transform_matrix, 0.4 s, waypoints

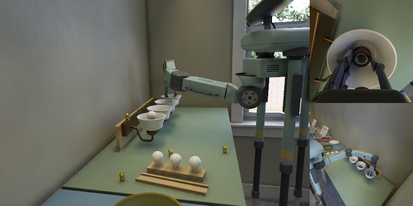R 569 -505 126, 0 0 -100, -98 -21 0, 46. Base. Camera 678 1121 454, 0 -98 -21, -100 1 -5
matrix: 0.211 -0.977 -0.001 0.569 -0.977 -0.211 0.000 -0.505 -0.001 0.001 -1.000 0.126; gripper: 0.046
base: 0.000 0.000 0.000

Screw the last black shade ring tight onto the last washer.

matrix: 0.154 -0.988 -0.001 0.569 -0.988 -0.154 0.000 -0.505 0.000 0.001 -1.000 0.126; gripper: 0.056
